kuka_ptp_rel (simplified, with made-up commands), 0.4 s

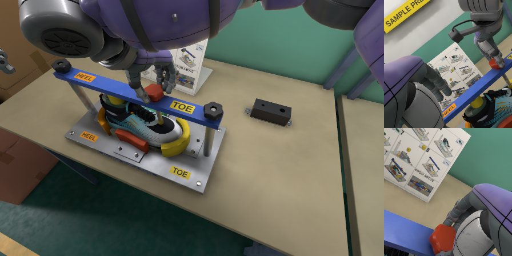R joints 132 -1 -98 98 75 -104 129, 458 85 221, 0 0 -100, 84 -54 0, 37, tips 13 20 124, 20 73 126, 4 72 126, -12 66 121. L joints 141 111 -89 132 111 -57 -13, 369 310 318, 28 -19 -94, -77 54 -34, 55, tips 15 -12 125, 21 -82 126, 4 -82 125, -13 -82 122. Torso joints 421. Base. Head 0 54. Camera 162 0 492, 58 0 -81, 0 -100 0

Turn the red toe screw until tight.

R: PTP_REL {A1 -1.80, A2 -7.12, A3 0.16, A4 -15.64, A5 10.41, A6 -9.84, A7 19.38}
R: GRIP(22.1)
R: SET_thumb({thumb_x 0.7, thumb_y -0.3, thumb_z -0.9})
L: PTP_REL {A1 0.10, A2 0.10, A3 0.23, A4 0.25, A5 0.00, A6 -0.14, A7 0.23}
L: GRIP(54.6)
